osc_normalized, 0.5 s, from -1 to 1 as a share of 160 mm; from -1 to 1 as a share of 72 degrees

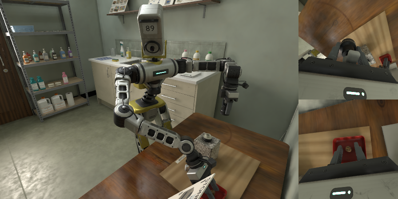R 654 -146 40, 60 18 -78, 29 -96 0, 36. L 455 185 216, -1 0 -100, 80 -61 -1, 48. Base. Camera 871 -566 626, -77 48 -41, 54 84 -2

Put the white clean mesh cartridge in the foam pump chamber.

[-0.066, 0.004, 0.320, 0.000, 0.000, 0.000, 0.34, 0.000, 0.000, 0.000, 0.000, 0.000, 0.000, 0.31, 0.000, 0.000, 0.000]
